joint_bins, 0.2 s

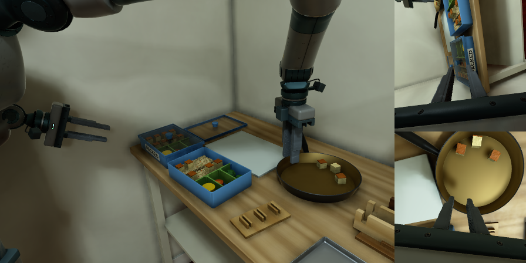R joints 36 97 -81 93 -86 45 67, 303 -721 83, 0 1 -100, -95 -31 0, 31. L joints -7 8 -42 131 21 -59 74, 375 -139 158, 42 -79 -44, -25 37 -89, 30. Torso joints 866. Base. Camera -441 -532 512, 91 10 -41, 7 -99 -9

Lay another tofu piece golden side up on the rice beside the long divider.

125 122 124 92 159 129 103 61 128 128 128 128 128 128 128 60 128 128 128 128
